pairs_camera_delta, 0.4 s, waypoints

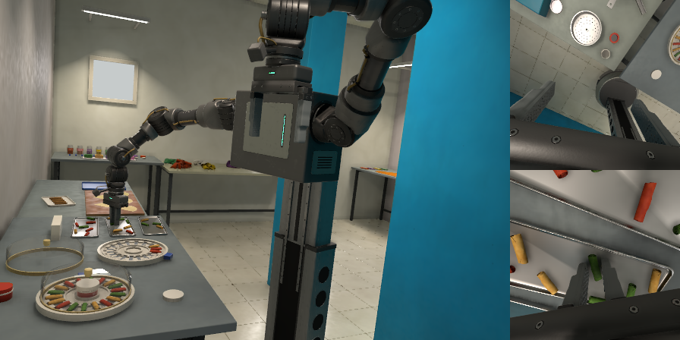R -600 222 1692, -9 99 12, -82 -14 56, 20. L 39 -69 737, -9 99 13, -66 -16 74, 110. Base. Camera 509, 9 -99 -13

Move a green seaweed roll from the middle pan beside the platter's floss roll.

R: position x=+0 y=+0 z=+0 rotation rx=+0.0 ry=+0.0 rz=+0.1 grip=-11 | L: position x=+0 y=+0 z=+0 | base forward=+0 left=+0 turn_left=+0.0
